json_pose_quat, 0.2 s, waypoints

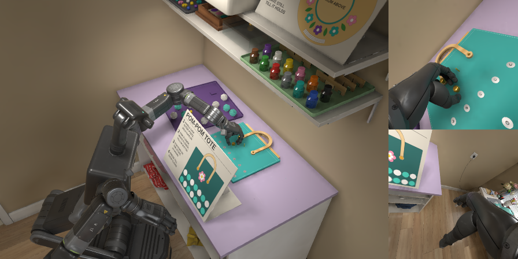R 320 -346 1043, 0 0 -100, 100 0 0, 96, tips 15 -12 123, 21 106 124, 4 106 125, -13 107 122, -28 104 102. L 611 272 830, 0 0 -100, -96 -29 0, 30, tips 15 -25 124, 24 -69 125, 6 -69 125, -10 -40 66, -21 -39 60. Base. Camera 514 -955 2060, -6 73 -68, 100 6 -3
{"right": {"position": [0.320, -0.346, 1.043], "rotation": [0.001, -0.707, -0.707, 0.001], "gripper": 0.096, "thumb": [0.015, -0.012, 0.123], "index": [0.021, 0.106, 0.124], "middle": [0.004, 0.106, 0.125], "ring": [-0.013, 0.107, 0.122], "little": [-0.028, 0.104, 0.102]}, "left": {"position": [0.611, 0.272, 0.830], "rotation": [0.001, -0.804, 0.595, -0.002], "gripper": 0.030, "thumb": [0.015, -0.025, 0.124], "index": [0.024, -0.069, 0.125], "middle": [0.006, -0.069, 0.125], "ring": [-0.010, -0.040, 0.066], "little": [-0.021, -0.039, 0.060]}, "base": [0.000, 0.000, 0.000]}

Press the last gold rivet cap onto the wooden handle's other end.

{"right": {"rotation": [0.000, -0.707, -0.707, 0.001]}, "left": {"position": [0.611, 0.272, 0.828], "thumb": [0.015, -0.025, 0.125], "middle": [0.006, -0.069, 0.126]}}
